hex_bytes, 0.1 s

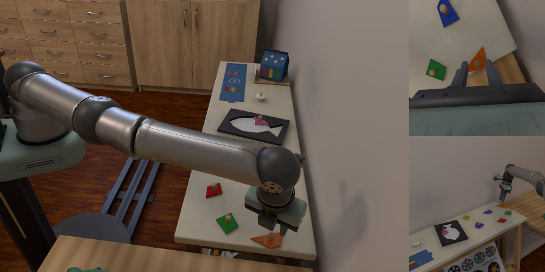R 154 563 426, 15 96 23, 83 0 -55, 34. Base. Camera 621, 0 60 80, 100 0 0

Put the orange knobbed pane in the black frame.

7F080083B800800800B0F800800800
